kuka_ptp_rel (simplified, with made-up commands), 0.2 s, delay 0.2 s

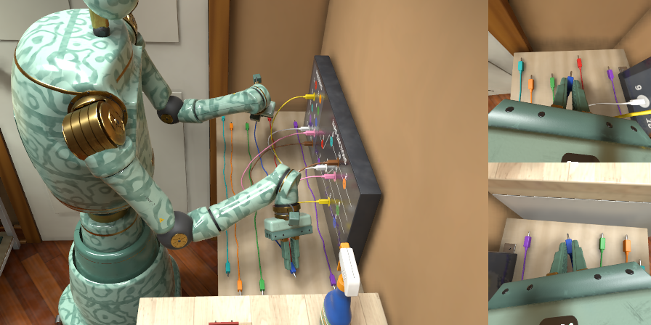R joints 31 10 -16 90 35 -147 -43, 499 -337 61, 6 -60 -80, -97 -22 9, 11. L joints 28 0 -19 95 16 -144 -53, 501 277 92, 19 67 -72, 94 -34 -6, 11. Torso joints 328. Base. Camera 257 -1037 1026, 11 74 -66, 99 -12 4

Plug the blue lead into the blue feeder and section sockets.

R: PTP_REL {A1 0.89, A2 4.51, A3 -3.37, A4 3.40, A5 5.22, A6 6.88, A7 -8.80}
R: GRIP(0.0)
L: PTP_REL {A1 -1.71, A2 -0.11, A3 -2.36, A4 8.59, A5 4.28, A6 -2.35, A7 -6.91}
L: GRIP(0.0)
